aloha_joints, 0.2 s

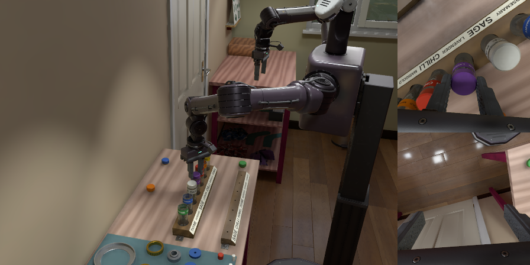R joints 161 56 -146 118 -83 33 135, 394 -321 364, 0 0 -100, 0 100 0, 110. L joints 102 52 -122 101 -65 3 109, 463 273 124, 1 0 -100, 48 88 0, 34. Torso joints 872. Base. Camera -44 1392 912, 36 -82 -44, -91 -41 1
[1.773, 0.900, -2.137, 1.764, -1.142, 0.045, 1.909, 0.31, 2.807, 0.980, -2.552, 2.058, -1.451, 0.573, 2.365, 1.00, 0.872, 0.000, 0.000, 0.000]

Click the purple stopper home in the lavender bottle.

[1.772, 0.904, -2.133, 1.766, -1.143, 0.041, 1.908, 0.22, 2.815, 0.979, -2.550, 2.059, -1.457, 0.578, 2.364, 1.00, 0.871, 0.000, 0.000, -0.001]
